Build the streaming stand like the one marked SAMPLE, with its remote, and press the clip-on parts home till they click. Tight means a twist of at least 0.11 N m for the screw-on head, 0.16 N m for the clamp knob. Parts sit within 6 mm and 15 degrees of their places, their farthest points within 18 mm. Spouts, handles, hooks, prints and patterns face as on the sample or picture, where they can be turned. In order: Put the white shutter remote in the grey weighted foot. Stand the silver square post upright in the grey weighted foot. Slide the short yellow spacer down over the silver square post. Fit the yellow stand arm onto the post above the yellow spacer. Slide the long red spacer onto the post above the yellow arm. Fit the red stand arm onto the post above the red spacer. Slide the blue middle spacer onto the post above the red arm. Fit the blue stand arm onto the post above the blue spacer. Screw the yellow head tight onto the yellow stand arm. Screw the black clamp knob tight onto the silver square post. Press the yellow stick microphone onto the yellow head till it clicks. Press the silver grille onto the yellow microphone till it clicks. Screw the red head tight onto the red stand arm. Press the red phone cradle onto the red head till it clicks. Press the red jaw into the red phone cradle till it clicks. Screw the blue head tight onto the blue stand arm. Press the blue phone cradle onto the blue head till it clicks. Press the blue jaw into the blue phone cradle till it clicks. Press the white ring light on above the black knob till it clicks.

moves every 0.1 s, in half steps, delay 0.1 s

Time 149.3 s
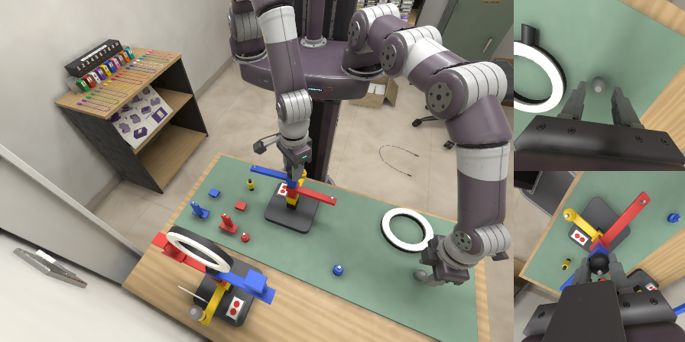C551 R509638356500600499534499406032e497530403 L591678296500600500476500403044e582570345

R499500504500616500500
R497500503500616500500
R497500503500618500500
R497500503500618500500
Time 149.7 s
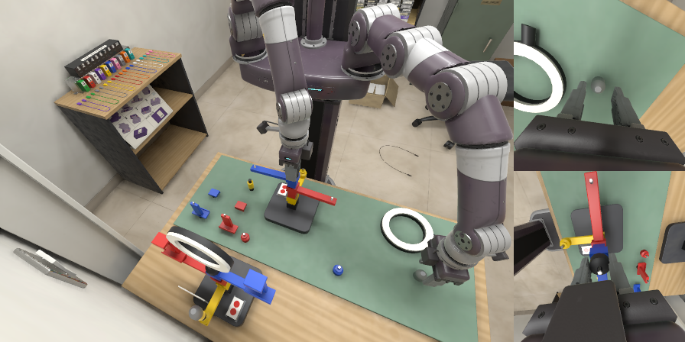C551 R509638356500600499454499411032e497530404 L591678296500600500476500403044e582570345

R499500504500616500500
R499500504500616500500
R497500503500616500500
R497500503500618500500
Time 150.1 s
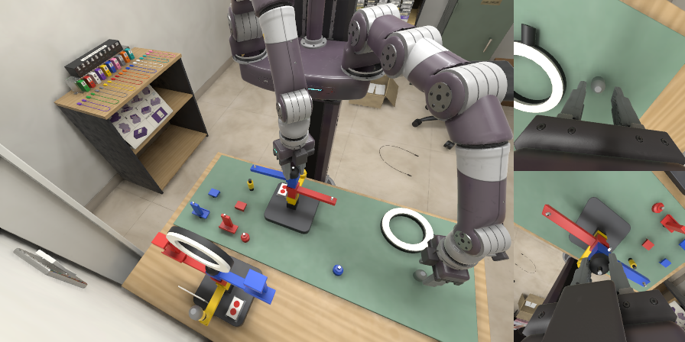C551 R509638356500600499403500475032e497530404 L591678296500600500476500403044e582570345

R497500503500618500500
R499500504500618500500
R499500504500616500500
R499500504500616500500
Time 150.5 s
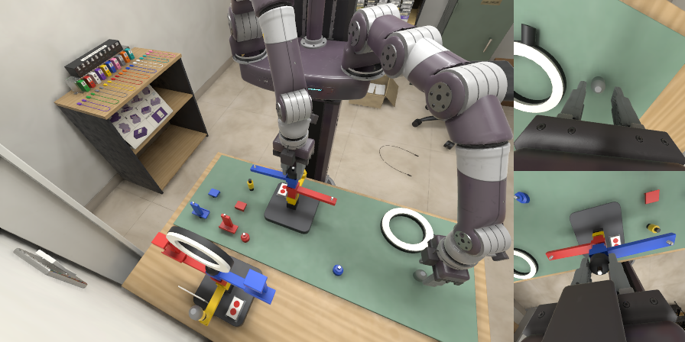C551 R509638356500600498417501556032e497530404 L591678296500600500476500403044e582570345

R497500503500616500500
R499500501500618500500
R500500503500618500500
R499500504500616500500
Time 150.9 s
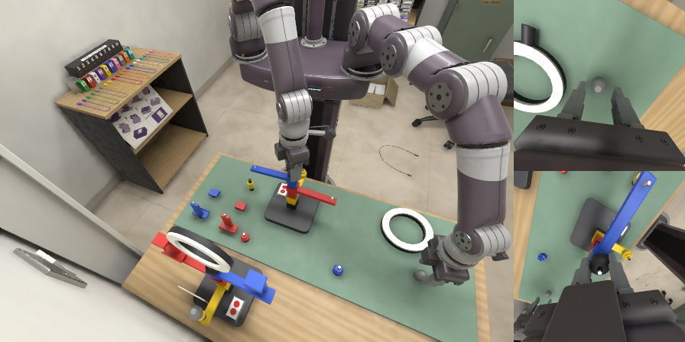C551 R509638356500600498475502597032e497530404 L591678296500600500476500403044e582570345

R499500504500616500500
R497500503501616499500
R497500503501608499500
R499500504500592500500
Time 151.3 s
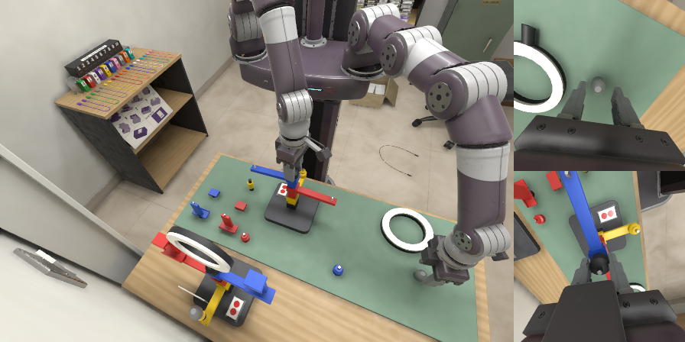C551 R509638356500600499563501577032e497531404 L591678296500600500476500403044e582570345

R499500504500556500500
R500500503500522500500
hold
hold
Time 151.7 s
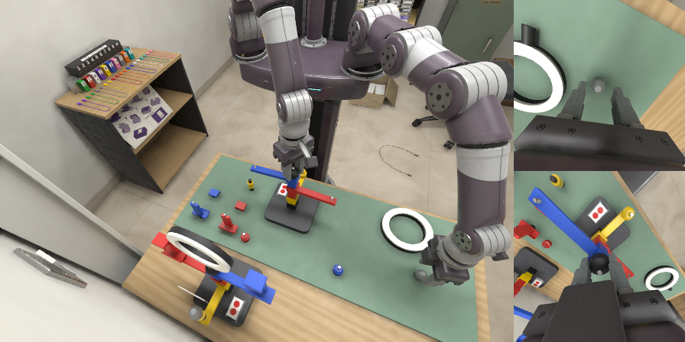C551 R509638356500600499586501552032e497531404 L591678296500600500476500403044e582570345

R499500504500480500512
R499500504500458500500
R499498501500426500500
R499496501500402500500
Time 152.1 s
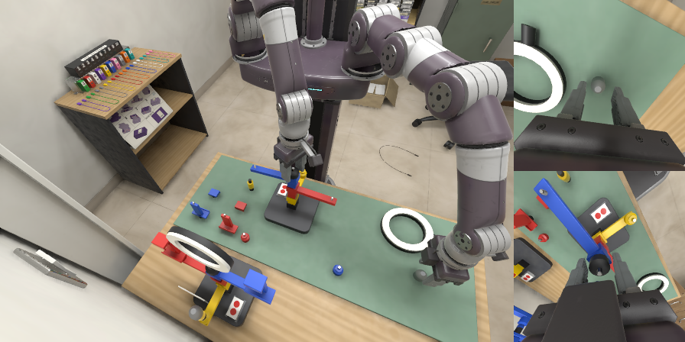C551 R509638356500600499574501567044e497531404 L591678296500600500476500403044e582570345

R499496501500388500500
R500498503499386501500
R500498503499384501500
R500498503501384501500
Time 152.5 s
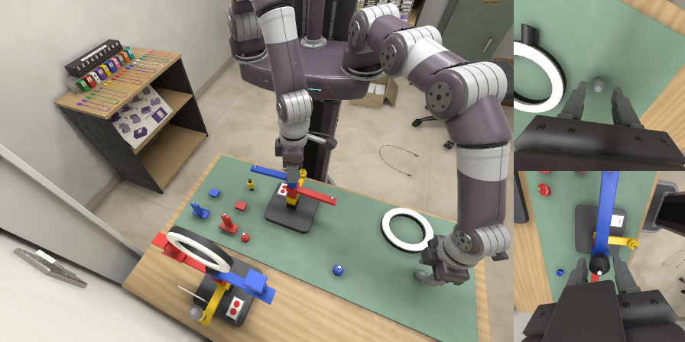C551 R509638356500600498504502600044e497531404 L591678296500600500476500403044e582570345

R499498501501384501500
R499500501500386500500
R497498503500386500500
R499498504500386500500
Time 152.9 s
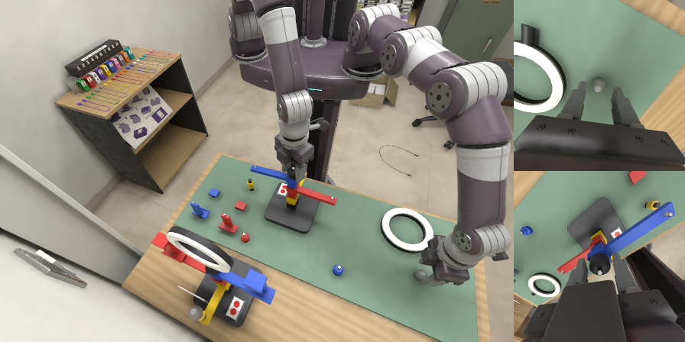C551 R509638356500600499429501570044e497531403 L591678296500600500476500403044e582570345

R500498503500384500500
R500498503500384500500
R499498501499384501500
R497498503499386501500
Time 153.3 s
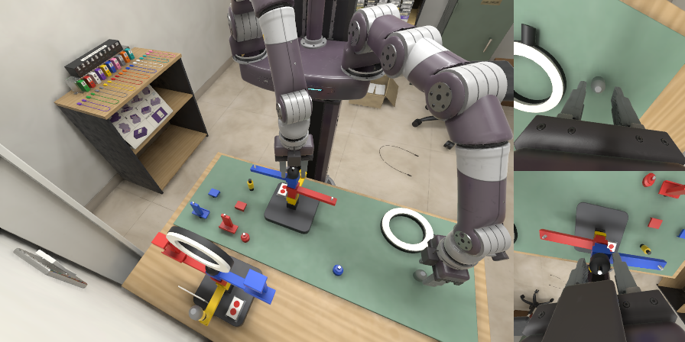C551 R509638356501600499400500495044e497531403 L591678296500600500476500403044e582570345

R499498504501386501500
R499498504501386501500
R500500503500384500500
R500500503499384501500
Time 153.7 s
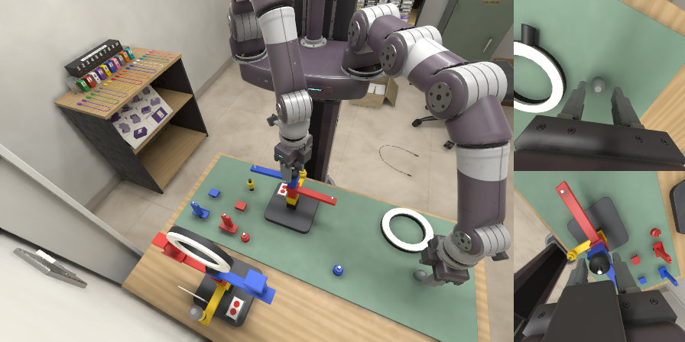C551 R509638356500600499435500424044e497531403 L591678296500600500476500403044e582570345

R499498501499386501500
R499496504500386500500
R499498504500386500500
R499498501500384500500
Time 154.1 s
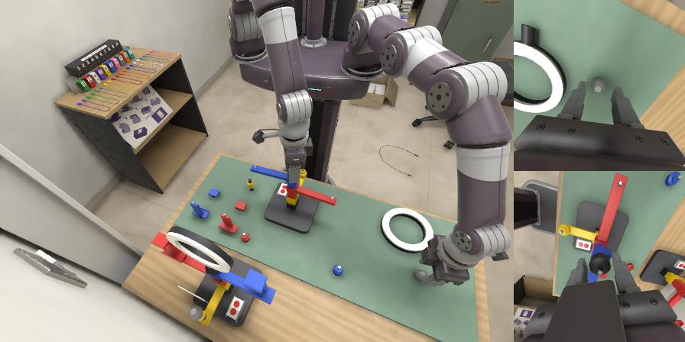C551 R509638356500600499512499401044e497531403 L591678296500600500476500403044e582570345

R499498501499384501500
R499498501499386501500
R499500504500386500500
R499498504500390500500
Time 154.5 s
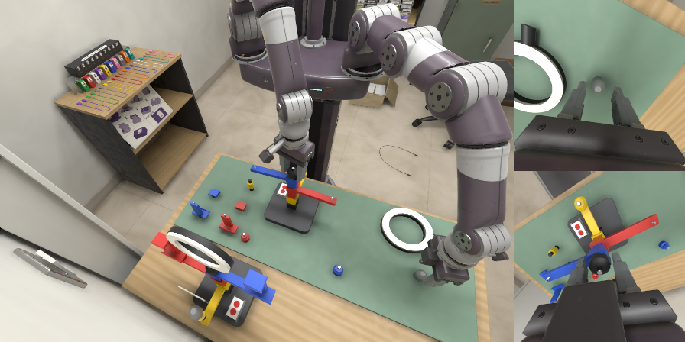C551 R509638356500600499581499442044e497531403 L591678296500600500476500403044e582570345

R500498503500412500500
R500498503499446501460
R499498501500506500460
R497498503500562500460
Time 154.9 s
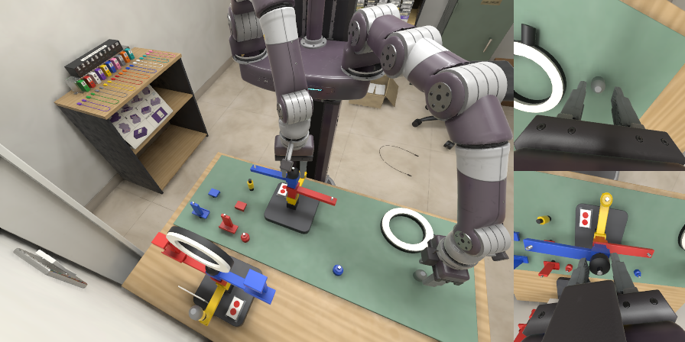C551 R509638356500600499600500490033e497531403 L591678296500600500476500403044e582570345

R497498503499598499500
R499498504499612499500
R500498503500616500500
R500498503500616500500
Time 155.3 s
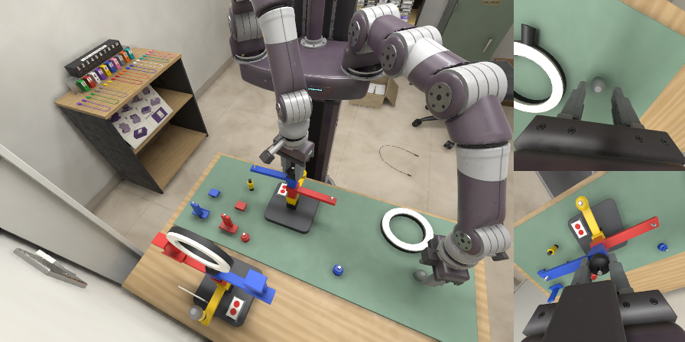C551 R509638356500600499570499429032e497531403 L591678296500600500476500403044e582570345

R500498503500616500500
R497498503500616500500
R497498503500618500500
R497498503500618500500
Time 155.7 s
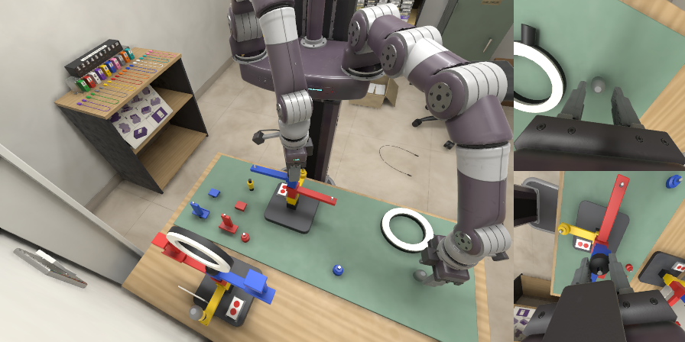C551 R509638356500600499494499400032e497531403 L591678296500600500476500403044e582570345

R500498503500616500500
R500498503500616500500
R499498504500616500500
R497498503499618499500
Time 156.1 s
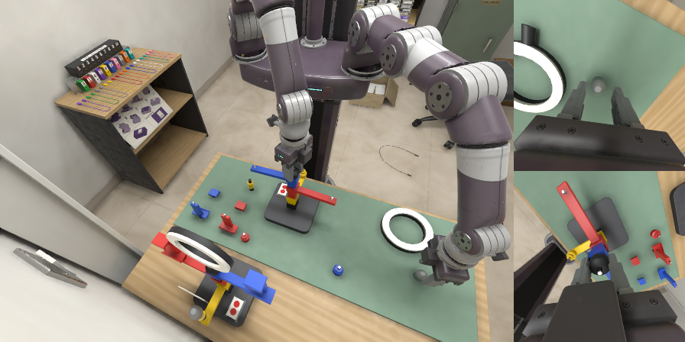C551 R509638356500600499422500437032e497531403 L591678296500600500476500403044e582570345

R497498503499618499500
R497498503500618500500
R499498501500616500500
R500498503500616500500
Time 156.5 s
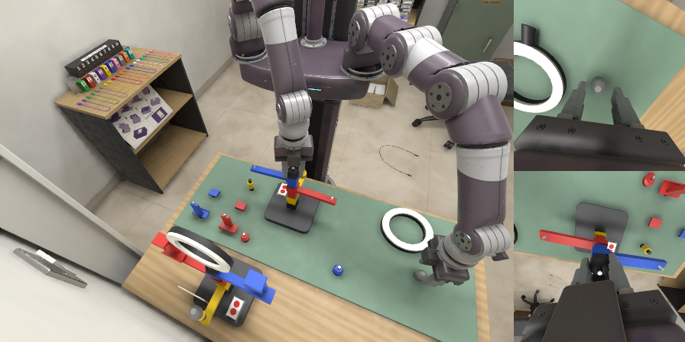C551 R509638356501600499401501517032e497531403 L591678296500600500476500403044e582570345

R499498504500616500500
R499498504500618500500
R497498503500618500500
R497498503500616500500
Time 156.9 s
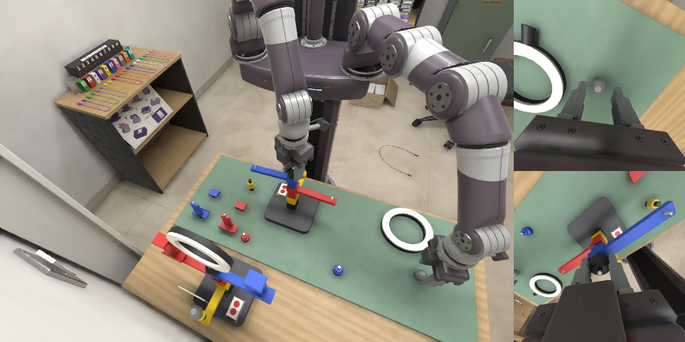C551 R509638356500600498446502584032e497531403 L591678296500600500476500403044e582570345

R499498504500616500500
R499498504500618500500
R499498504500618500500
R499498504500616500500
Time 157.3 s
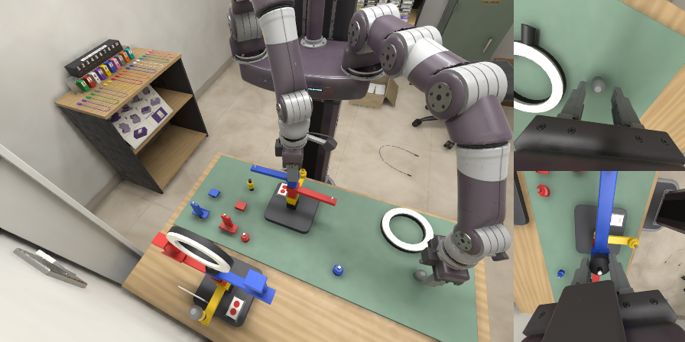C551 R509638356500600498527502596032e497531404 L591678296500600500476500403044e582570345

R499498504500606500500
R499498504500592500500
R497498503501556499500
R497498503500522500500
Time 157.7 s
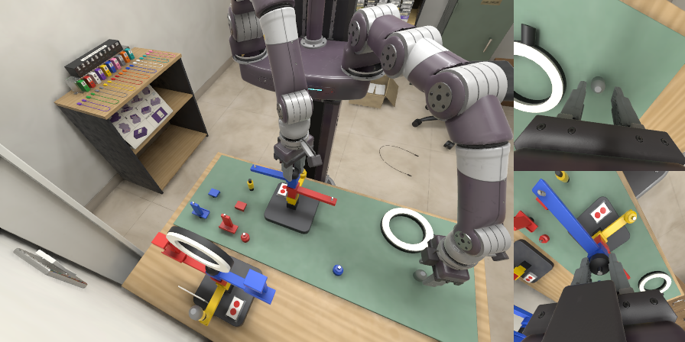C551 R509638356500600498583501556032e497531404 L591678296500600500476500403044e582570345

hold
hold
R500498503501464501512
R500498503501426501500
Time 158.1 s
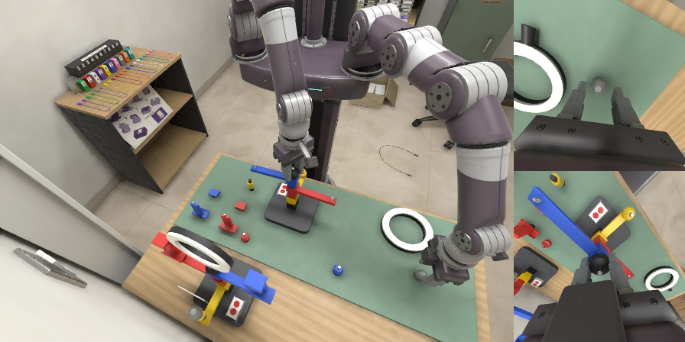C551 R509638356500600498584501554032e497531404 L591678296500600500476500403044e582570345

R500498503501398501500
R499498501500388500500
R497498503500384500500
R497498503500384500500
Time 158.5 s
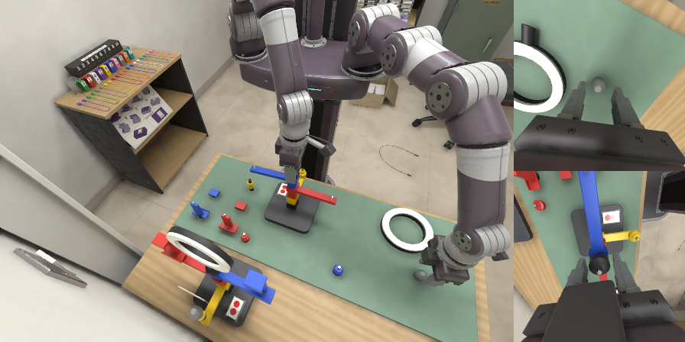C551 R509638356500600499527501596044e497531403 L591678296500600500476500403044e582570345

R500498503500384500500
R500498503500384500500
R500498503499384501500
R499498504499382501500
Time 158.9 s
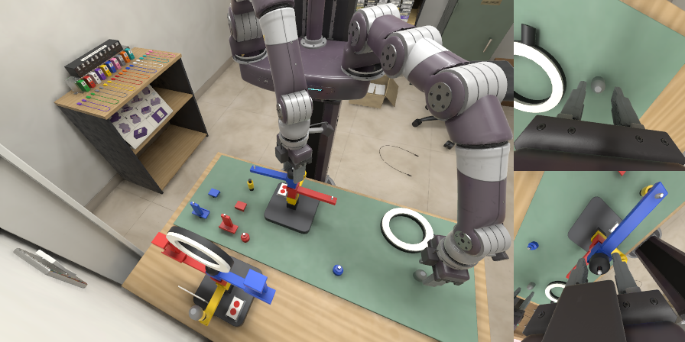C551 R509638356500600499446501584044e497531403 L591678296500600500476500403044e582570345

R499498504500382500500
R497500503501384501500
R499500501501384501500
R500498503500384500500
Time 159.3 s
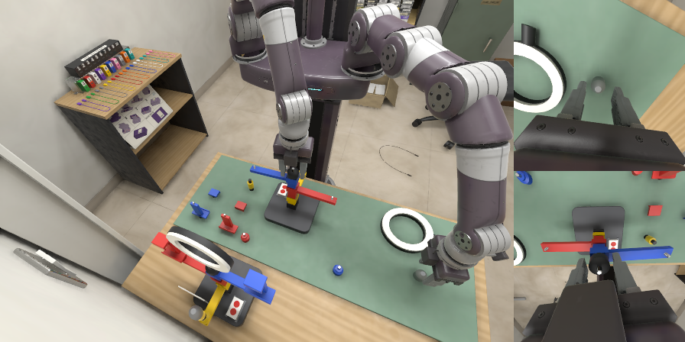C551 R509639356500600499401500517044e497531403 L591678296500600500476500403044e582570345

R500498503500384500500
R499498504499384501500
R499498504499382501500
R499498501500382500500
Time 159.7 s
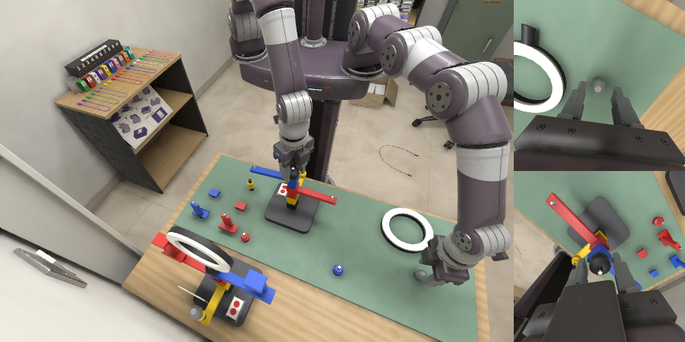C551 R509639356500600499416500447044e497531403 L591678296500600500476500403044e582570345

R499498501501384501500
R499498501500384503500
R500498503499382501500
R499498504500382500500
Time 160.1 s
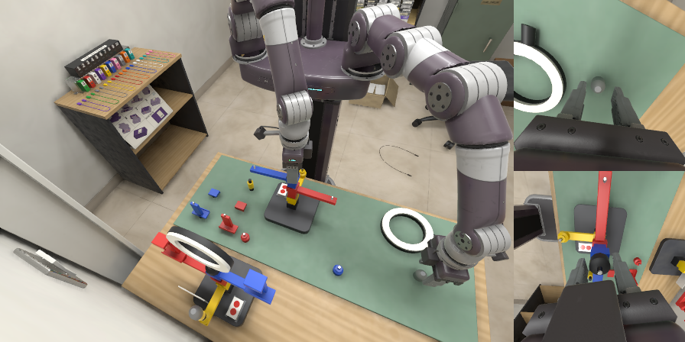C551 R509638356500600499494499400044e497531403 L591678296500600500476500403044e582570345

R499498504500384500500
R497498503500384500500
R499498501500384500500
R500498503500386500500
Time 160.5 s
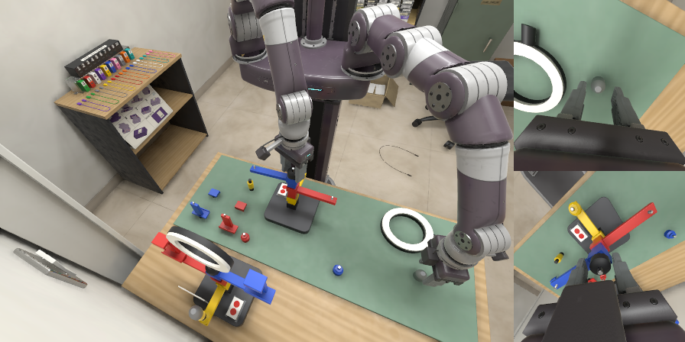C551 R509638356500600499570499429044e497531403 L591678296500600500476500403044e582570345

R500498503499394501500
R499498504499414501460
R499498504500480500460
R499500501500550500460
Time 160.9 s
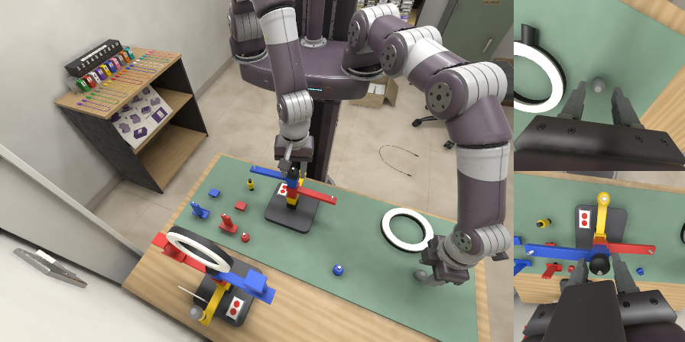C551 R509638356500600499599500487033e497531403 L591678296500600500476500403044e582570345

R499500501499594499490
R500500503499612499490
R499500504499616499490
R499500501500616500500
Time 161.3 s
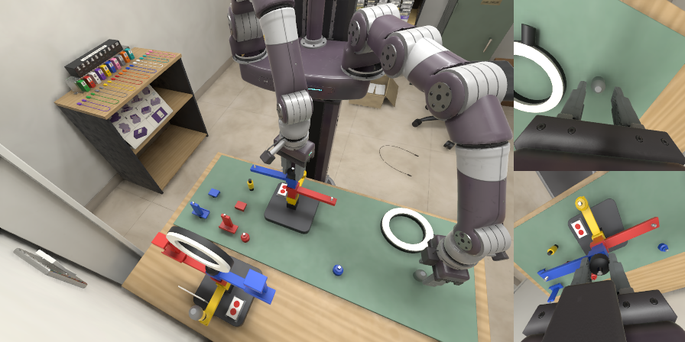C551 R509638356500600499570499429033e497531403 L591678296500600500476500403044e582570345

R499500501499618499500
R499500501499618499500
R497500503499616499500
R497500503500616500500
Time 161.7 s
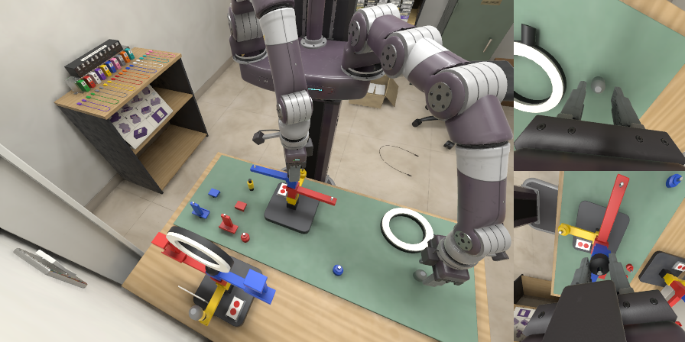C551 R509638356500600499494499400033e497531403 L591678296500600500476500403044e582570345

R497500503500618500500
R499500501500618500500
R499500504500616500500
R499500504500616500500
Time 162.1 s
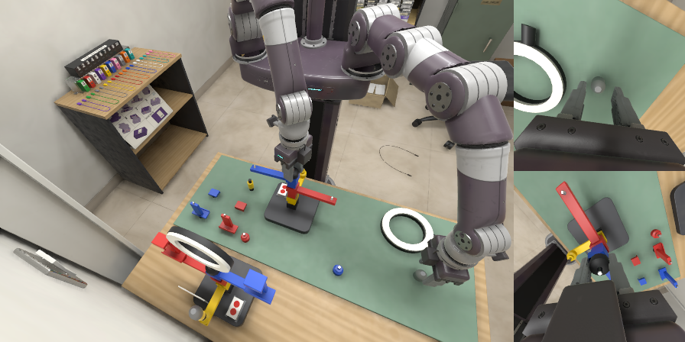C551 R509638356501600499422500438033e497531403 L591678296500600500476500403044e582570345

R499500504500616500500
R497500503500618500500
R497500503500618500500
R497500503500616500500
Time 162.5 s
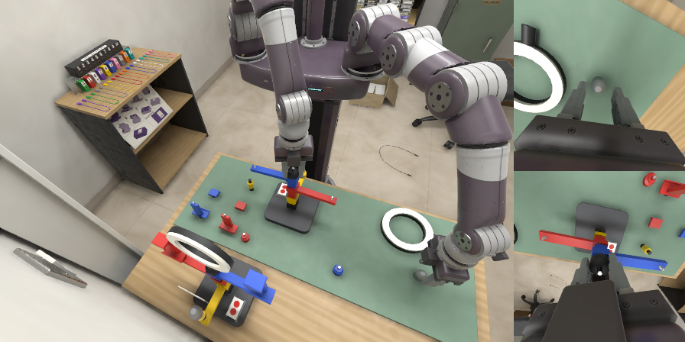C551 R509639356501600499401501517033e497531403 L591678296500600500476500403044e582570345

R499500504500616500500
R499500504500618500500
R499500504501618501500
R497500503501616501500
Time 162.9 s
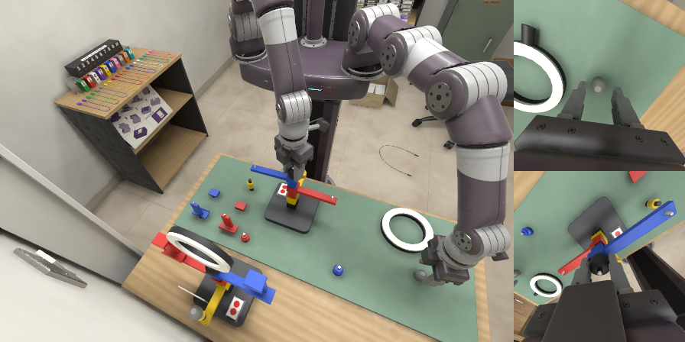C551 R509639356501600498447502585033e497531403 L591678296500600500476500403044e582570345

R499500504500616500500
R499500504500618500500
R499500504501618499500
R499500504501616499500
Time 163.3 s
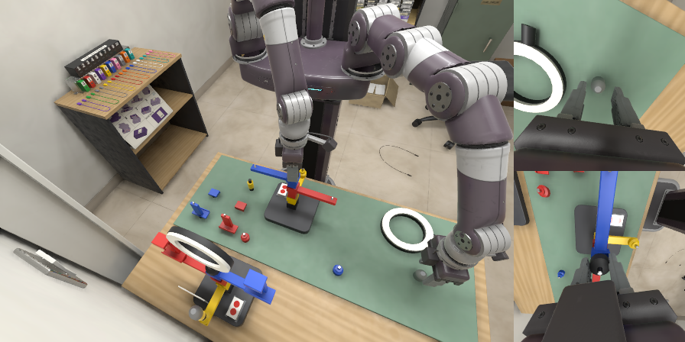C551 R509639356500600498527502596033e497531403 L591678296500600500476500403044e582570345

R500500503501606499500
R500500503500592500500
R499500504500556500500
R499500504500522500500
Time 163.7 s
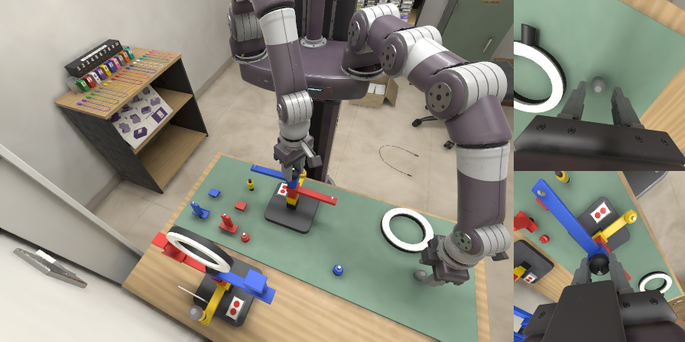C551 R509639356500600498583501556033e497531403 L591678296500600500476500403044e582570345

hold
hold
R500500503500474500512
R500500503500444500500
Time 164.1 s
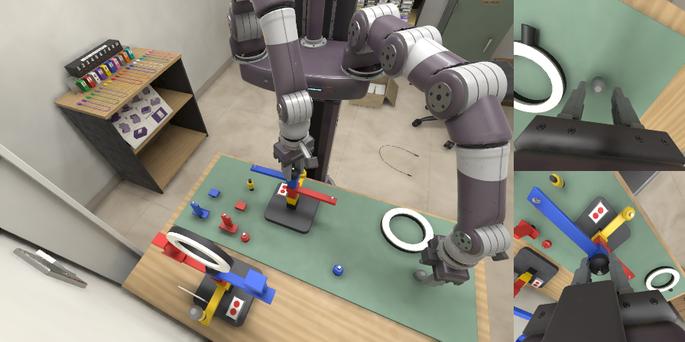C551 R509639356500600498585501553033e497531403 L591678296500600500476500403044e582570345

R499500501501414501500
R499498501501394501500
R499496501500384500500
R499498504500384500500
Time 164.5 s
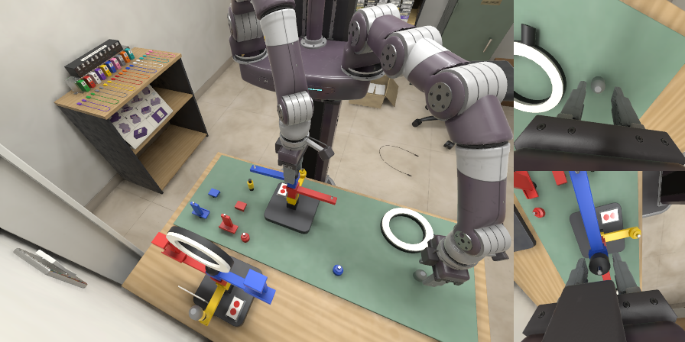C551 R509639356499600499536501593045e497531403 L591678296500600500476500403044e582570345

R499498504500384500500
R500498503500384500500
R499498501500384500500
R499498501500384500500
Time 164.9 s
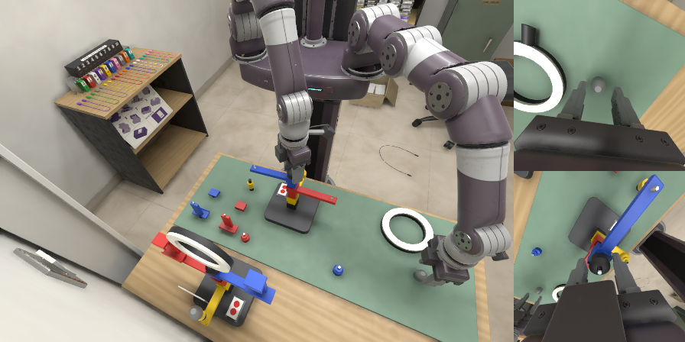C551 R509639356500600499455501589045e497531403 L591678296500600500476500403044e582570345

R499498501500382500500
R500498503499382501500
R499498504500384503500
R499498504500384503500
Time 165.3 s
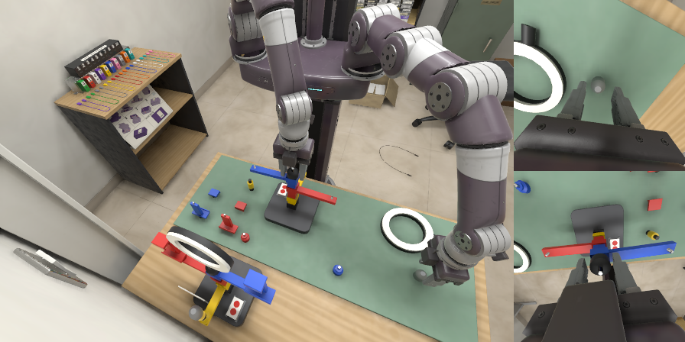C551 R509639356500600498403501526045e497531403 L591678296500600500476500403044e582570345

R500498503500384500500
R500498503500382500500
R497498503500384500500
R497498503501384501500
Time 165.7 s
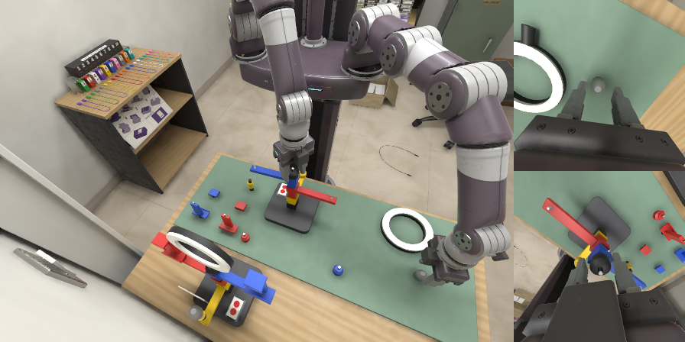C551 R509639356500600499416500446045e497531403 L591678296500600500476500403044e582570345

R499498504500384503500
R500498503499382501500
R500500503500382500500
R499500501500386500500
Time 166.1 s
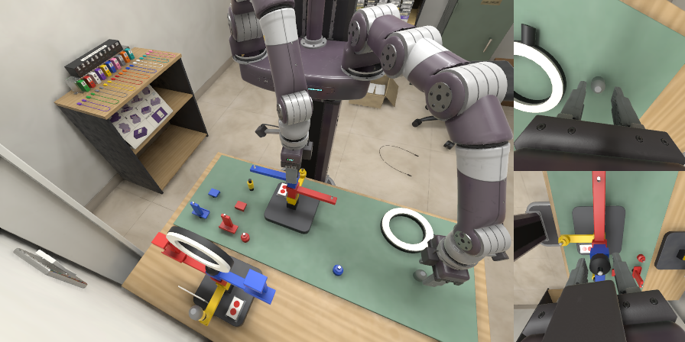C551 R509639356500600499484499401045e497531403 L591678296500600500476500403044e582570345

R499498501500404500500
R497498503500432500483
R499498504500484500500
R499498504500536500500
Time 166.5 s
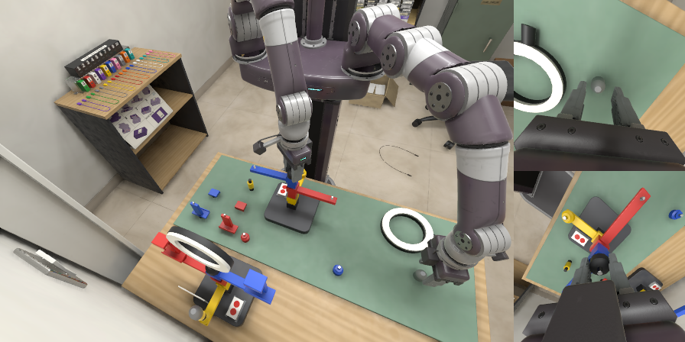C551 R509639356500600499542499409033e497531403 L591678296500600500476500403044e582570345

R500498503500580500500
R500498503500604500500
R499498504500614500500
R499498504499616499500
